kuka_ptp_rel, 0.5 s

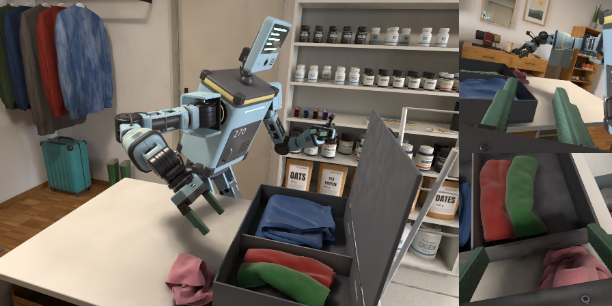R joints 115 106 -96 92 -62 47 -46, 431 -640 1002, 70 19 -69, 32 -94 7, 110. L joints 31 27 8 114 -53 83 -57, 388 196 1064, -4 -99 15, -100 4 0, 40. Torso joints 437. Base. Camera 887 -1198 1467, -55 76 -35, 80 60 4

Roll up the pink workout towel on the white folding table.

R: PTP_REL {A1 3.45, A2 2.94, A3 -3.34, A4 -3.40, A5 1.36, A6 5.47, A7 -5.16}
R: GRIP(106.5)
L: PTP_REL {A1 -0.48, A2 -0.19, A3 -0.16, A4 -0.63, A5 -0.15, A6 0.33, A7 -0.61}
SET_torso({t1 3.2})
